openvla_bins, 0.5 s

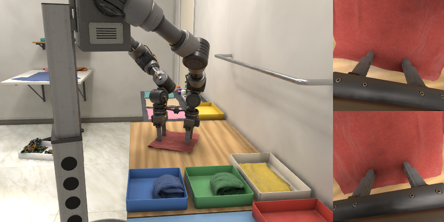R 110 141 1393, -9 95 29, 27 -26 93, 67. L -22 130 1429, 7 96 25, -27 26 -93, 66. Base. Camera 537, 1 -96 -28

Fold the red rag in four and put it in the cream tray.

127 131 129 128 128 128 145 128 131 129 128 128 128 154 128 128 128
